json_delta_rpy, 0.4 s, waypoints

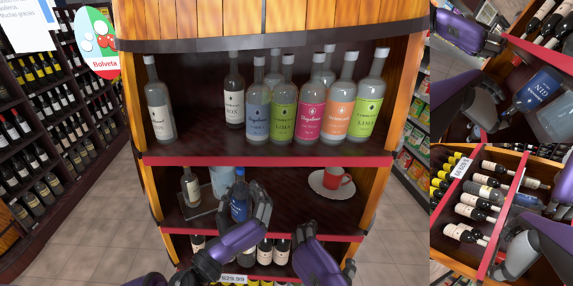R 552 -540 26, 71 -59 -37, 64 77 0, 106, tips 26 16 218, 37 148 220, 7 147 219, -22 149 213, -48 152 191. L 635 -245 210, 97 5 25, -5 100 -1, 54, tips 26 -42 217, 37 -122 219, 7 -122 219, -22 -123 213, -48 -126 191. Camera 84 -260 779, 83 13 -54, 11 -99 -8

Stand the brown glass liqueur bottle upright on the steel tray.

{"right": {"position": {"x": -0.2, "y": 0.1, "z": -0.1}, "thumb": {"thumb_x": 0.0, "thumb_y": 0.1, "thumb_z": 0.0}, "index": {"index_x": 0.0, "index_y": 0.2, "index_z": 0.0}, "middle": {"middle_x": 0.0, "middle_y": 0.1, "middle_z": 0.0}, "ring": {"ring_x": 0.1, "ring_y": -0.4, "ring_z": 0.0}, "little": {"little_x": 0.1, "little_y": 0.0, "little_z": 0.0}}, "left": {"position": {"x": 39.3, "y": 1.5, "z": -0.2}, "rotation": {"roll": 0.4, "pitch": 0.4, "yaw": 0.0}, "thumb": {"thumb_x": 0.1, "thumb_y": -0.1, "thumb_z": 0.0}, "ring": {"ring_x": 0.0, "ring_y": 0.6, "ring_z": 0.0}, "little": {"little_x": 0.0, "little_y": -0.2, "little_z": 0.0}}}
